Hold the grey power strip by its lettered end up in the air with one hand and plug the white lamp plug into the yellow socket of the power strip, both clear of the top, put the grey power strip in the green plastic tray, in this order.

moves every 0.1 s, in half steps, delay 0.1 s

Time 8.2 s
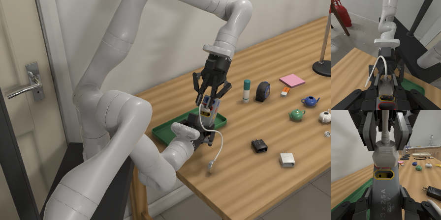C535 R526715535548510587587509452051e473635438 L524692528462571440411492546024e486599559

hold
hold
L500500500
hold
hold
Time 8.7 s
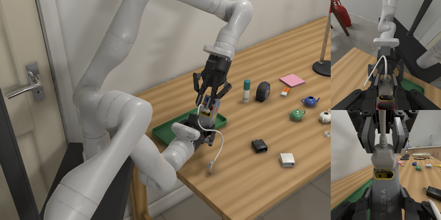C535 R526715534548510587587509451051e473635438 L524692529462570440412491546024e487600559

L496504496506502497500
L493508491515502493500
L491510487525504488500
L491512489529504485500
L496516498521504488500
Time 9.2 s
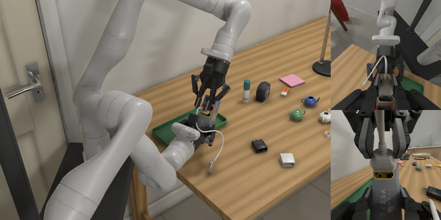C535 R526716534548510587587509451051e473635438 L523694527464578448412491546024e483596554

L503518512511502493500e489494495
L508518517506500497500e503504510
L507514515
L507512513
L505512514
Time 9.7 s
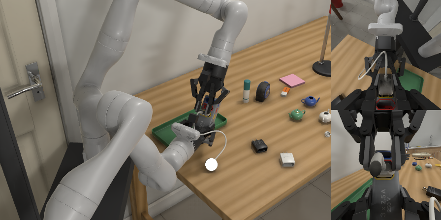C535 R526716534548510587587509451051e473635438 L523698529469585458412491547024e480594551

L505514516
L508516517
L508520523
L508524523
L510524523
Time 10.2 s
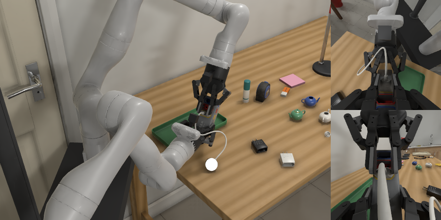C535 R526717535548511587587509451051e473635438 L525702533468585457412491547024e483596554

L510524525
L508520523
L508518521
hold
hold
